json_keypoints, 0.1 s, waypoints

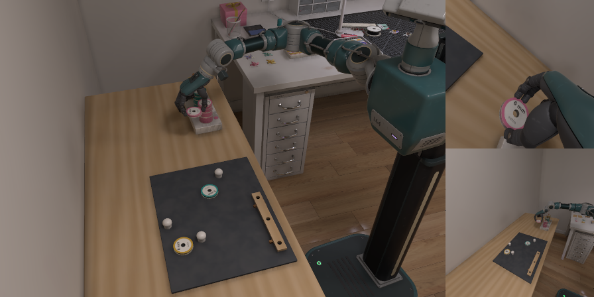R 547 -429 153, 2 0 -100, 100 -6 2, 50, tips 15 12 125, 24 77 125, 7 77 125, -10 41 58, -22 41 52. Base. Camera 825 700 948, -25 -72 -64, -94 34 -3
{"arm": {"points": [544.4, -429.6, 273.1, 511.6, -427.1, 152.5, 581.7, -431.6, 153.8], "thumb": [15.0, 12.0, 124.5], "index": [23.6, 77.1, 125.0], "middle": [6.5, 77.5, 125.2], "ring": [-9.7, 41.5, 58.4], "little": [-21.7, 41.0, 52.5]}, "base": [0.0, 0.0, 0.000]}

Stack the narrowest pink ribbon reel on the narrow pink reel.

{"arm": {"points": [533.3, -443.8, 277.6, 507.6, -441.6, 157.2, 563.2, -444.5, 158.1], "thumb": [15.0, 19.9, 123.5], "index": [23.1, 73.4, 124.6], "middle": [6.5, 73.8, 124.5], "ring": [-9.7, 41.6, 58.3], "little": [-21.4, 41.0, 52.4]}, "base": [0.0, -0.7, 0.000]}
